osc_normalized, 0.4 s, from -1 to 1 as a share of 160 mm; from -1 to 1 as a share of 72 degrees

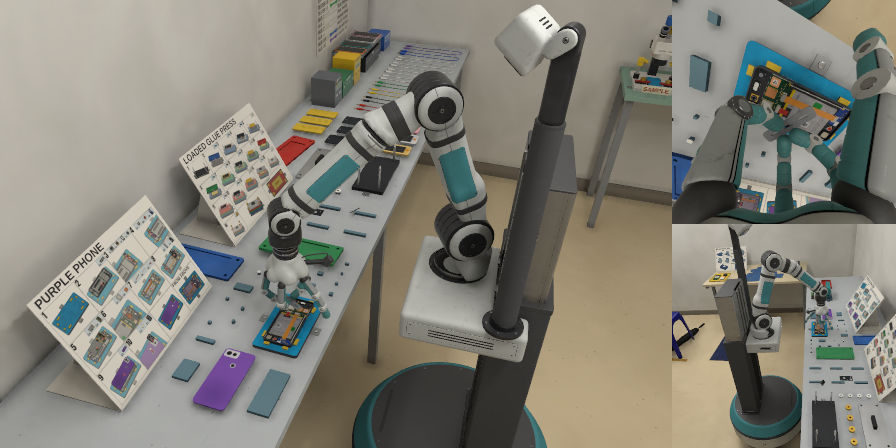R 444 191 63, 0 -1 -100, 52 86 -1, 12, tips 0 -14 133, 102 -33 137, 8 12 133, -8 12 133, -102 -33 137. Base. Camera 33 1184 1033, 23 -79 -57, -96 -29 1

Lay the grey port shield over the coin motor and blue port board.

[0.009, 0.456, -0.125, 0.000, -0.002, 0.338, 1.00, 0.000, 0.002, -0.008, 0.000, 0.000, 0.000, 0.000, 0.000, 0.000, 0.000, 0.000, 0.000, 0.000, 0.000, 0.000, 0.000, 0.000, 0.000]
